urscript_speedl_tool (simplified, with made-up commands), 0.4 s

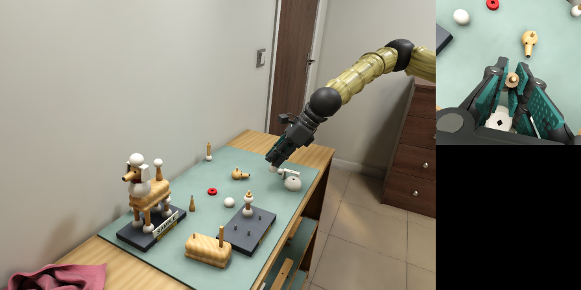R 190 425 832, -53 84 10, 18 0 98, 12. Camera 549, 1 42 91, 100 -2 0

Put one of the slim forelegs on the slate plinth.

speedl(in_tool([0.048, -0.230, -0.032, 0.03, 0.00, -0.05]), a=5)
rq_move(254)
